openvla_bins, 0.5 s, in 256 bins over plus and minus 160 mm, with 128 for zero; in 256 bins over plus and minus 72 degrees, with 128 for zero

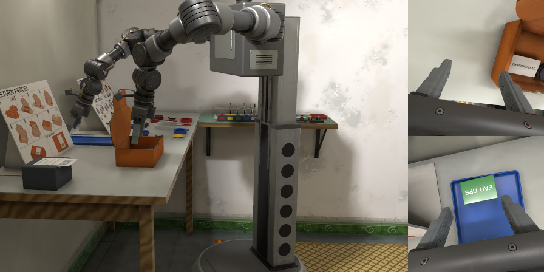R -589 -37 1951, -47 86 21, 3 -22 98, 73. L -227 3 1493, -20 92 33, 6 -32 94, 70. Base. Camera 459, 0 -98 -22

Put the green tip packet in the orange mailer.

115 145 138 128 128 128 162 128 128 128 128 128 128 163 128 128 128
